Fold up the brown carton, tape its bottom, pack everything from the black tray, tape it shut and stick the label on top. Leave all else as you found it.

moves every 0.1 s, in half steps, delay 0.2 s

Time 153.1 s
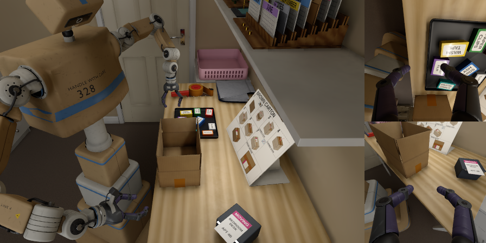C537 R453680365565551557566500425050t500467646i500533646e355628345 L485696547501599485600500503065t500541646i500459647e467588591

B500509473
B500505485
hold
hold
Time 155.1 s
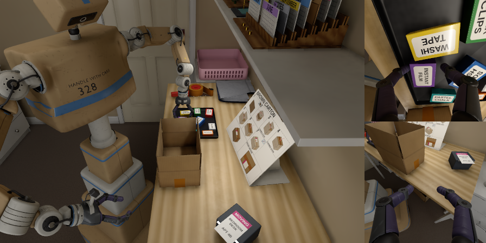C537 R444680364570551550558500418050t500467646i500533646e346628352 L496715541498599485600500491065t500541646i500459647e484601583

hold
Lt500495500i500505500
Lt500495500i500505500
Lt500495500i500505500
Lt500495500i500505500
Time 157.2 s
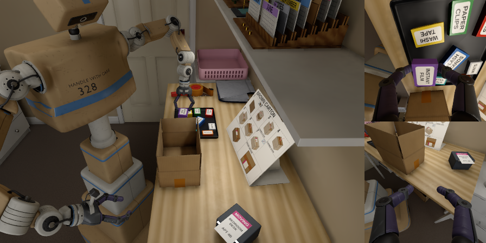C537 R444680364570551550558500418050t500467646i500533646e346628352 L499691541495597478600502491049t500532646i500467647e478584588

L516370470445504508500e444448521
L508382451432504507500
L503400433427504506500
L495416411427502506500
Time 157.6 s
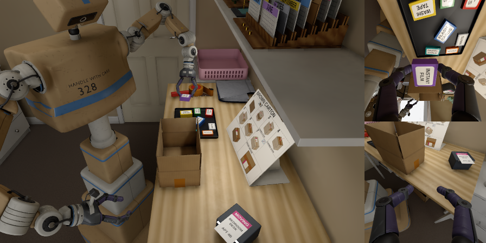C537 R444680364570550550558500418050t500467646i500533646e347628352 L502665534490583445599504487049t500532646i500467647e467572593

L487432393431500509500
L480450378439500510500
L476464369449500511500
L474478363461500510500
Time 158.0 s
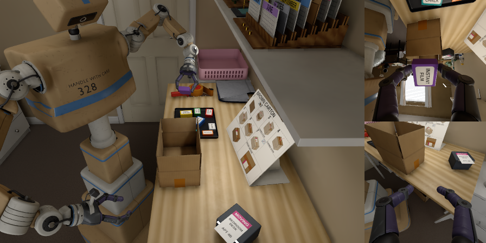C537 R444680364570551550558500418050t500467646i500533646e347628352 L500650512485549414599503485049t500533646i500467647e467578594

L472486359472498509500
L470494361482498510500
L470502361492498510500
L471512362504498509500
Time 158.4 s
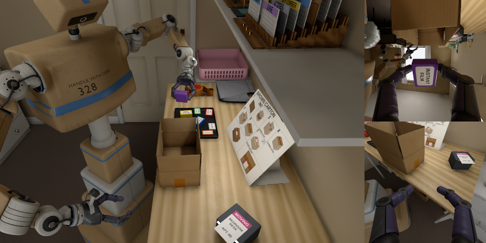C537 R444680364570551550558500418050t500467646i500533646e347628352 L494647479482528406598508484049t500532646i500467647e480591587

L471520362515496507500e578560408
L473532368528496505500
L476542373540498502500
L480554385552498498500
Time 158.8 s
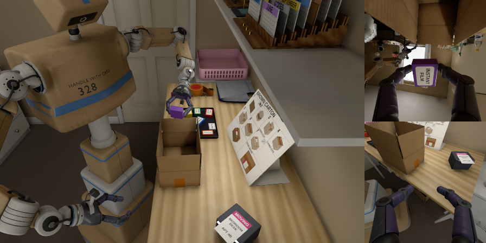C537 R444680364570551550558500418050t500467646i500533646e346628352 L489652454482536409598515486049t500533646i500467647e496603570

L488564404563498493500
L496570435570498489500
L503574462575498482500
L511578488576498480500
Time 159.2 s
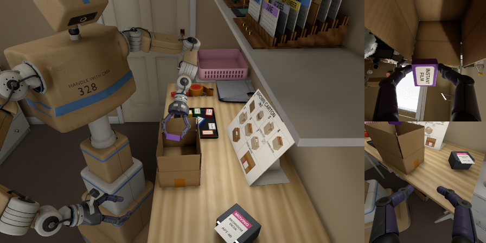C537 R444680363570551550558500418050t500467646i500533646e346628352 L487667435483570431598517493049t500532646i500467647e508604536

L516582506573498476500e476468327
L513592513561498480500e460492353
L508602509545500484500
L504612502525500490500
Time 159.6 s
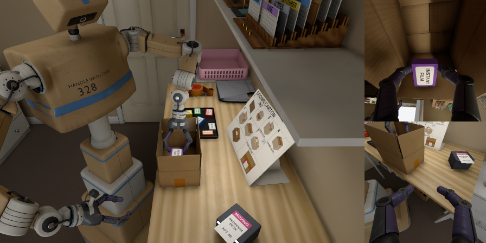C537 R444680363570550550558500418050t500467646i500533646e346628352 L490685434496596473600504499049t500532646i500467647e505599503

L501612497509500496500
L499592498
L497564499
L497540502
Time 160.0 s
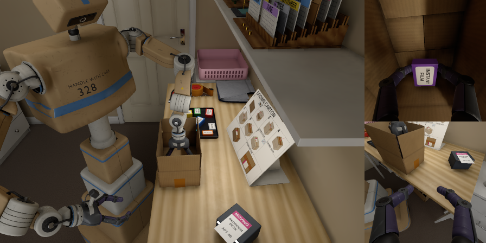C537 R444680363570551550558500418050t500467646i500533646e346628352 L491708434500599485600500500049t500532646i500467647e496610491

L497520502
hold
L499500503
hold
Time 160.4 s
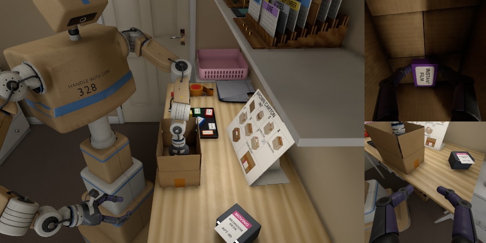C537 R444680363570550550558500418050t500467646i500533646e346628352 L491714433500599485600500499049t500532646i500467647e494614490

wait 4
L499496506
hold
hold
hold
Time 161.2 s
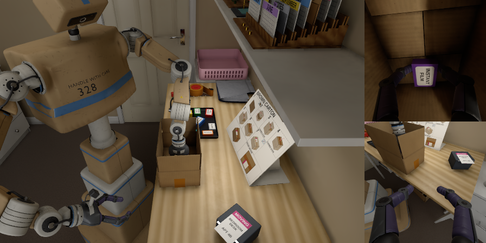C537 R444680363570550550558500418050t500467646i500533646e346628352 L491714434500599484600500499049t500532646i500467647e494614490

L499498503t500493498i500511498
Lt500501500i500501500
Lt500502500i500498500
Lt500504500i500496500
Lt500510500i500490500
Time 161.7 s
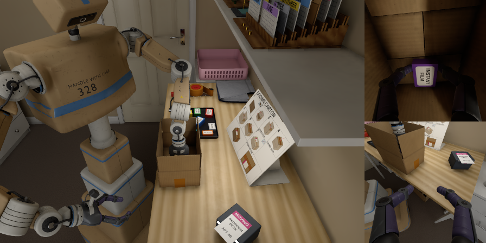C537 R444680363570550550558500418050t500467646i500533646e346628352 L491714434500599484600500499053t500535646i500465647e494614490

Lt500518500i500482500
Lt500514500i500486500
Lt500507500i500492500
hold
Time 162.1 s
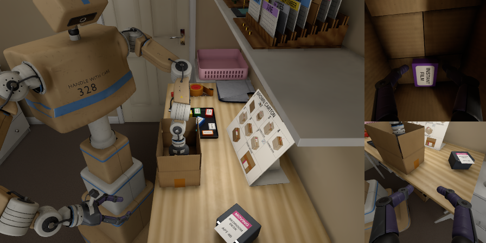C537 R444680363570550550558500418050t500467646i500533646e346628352 L491714434500599484600500499084t500551646i500450647e494614490

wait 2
L499496503
L501486504
L499470506
L498442508
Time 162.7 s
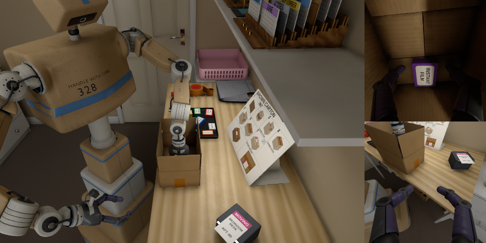C537 R444680363570550550558500418050t500467646i500533646e346628352 L491713434500599484600500499087t500552646i500448647e495614491

L498408511
L501384519497500502500e537428533
L500374532488500508500e545426559
L503376551479498515500
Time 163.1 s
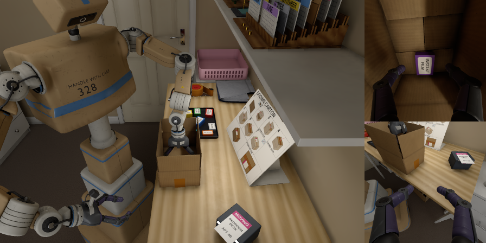C537 R444680363570550550558500418050t500467646i500533646e346628352 L491696436500599483600500500087t500552646i500448647e501603496

L509382574469496521500
L517396588465494524500
L527406603467490523500
L534426610475488517500
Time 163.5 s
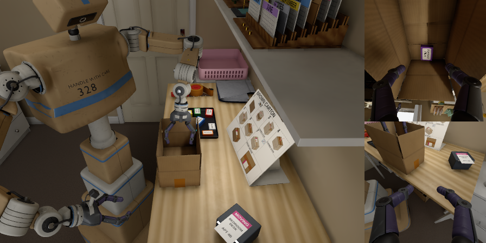C537 R444680363570550550558500418050t500467646i500533646e346628352 L493672448490592463599512502087t500552646i500448647e510594526

L545446615485484513500
L551470618494480509500
L554494618503476505500
L554518618511470502500
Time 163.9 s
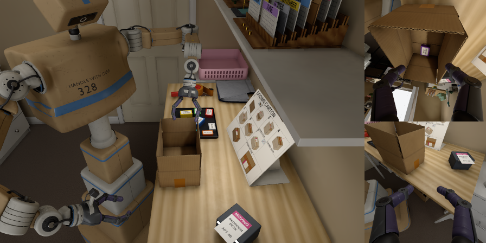C537 R444680364570550550558500418050t500467646i500533646e346628352 L502660471487586451597521511087t500552646i500448647e503591559

L548542613517466500500
L542560612523460499500
L535572607526458499500
L524578602530456501500
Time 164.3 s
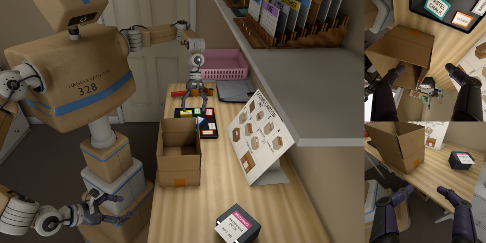C537 R444680364570551550558500418050t500467646i500533646e346628352 L513668496498591458591519537087t500552646i500448647e494592574

L517582602531454503500
L511580601532454505500e504510495
L508576601533454506500e509508489
L506560583528462505500
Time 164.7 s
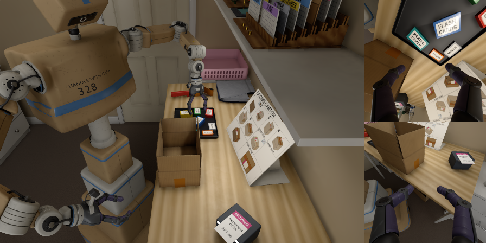C537 R444680364570551550558500418050t500467646i500533646e346628352 L517686518505598479574510567087t500552646i500448647e492594576

L502542559521474503500
L499524534513484501500
L499508516
hold
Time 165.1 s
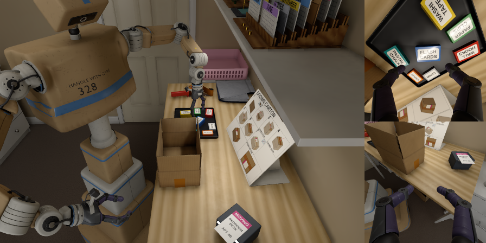C537 R444680364570551550558500418050t500467646i500533646e346628352 L519696532505600496558501582087t500552646i500448647e494596574

hold
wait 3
L498498497
hold
hold
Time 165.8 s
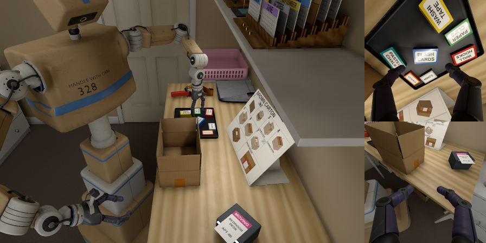C537 R444680364570551550558500418050t500467646i500533646e346628352 L519696532505600496557500582087t500552646i500448647e494596574

hold
L498504501t500504500i500497500
L498514501
L498530501
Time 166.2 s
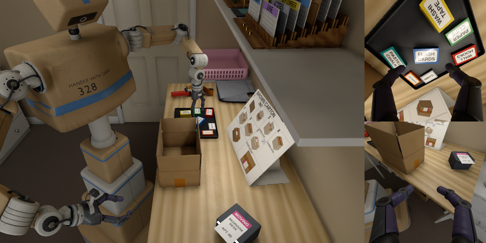C537 R444680364570551550558500418050t500467646i500533646e346628352 L519697532505600496557500582089t500553646i500448647e494596573

L499544503500498500500
L498548504
L497546502
L498542501
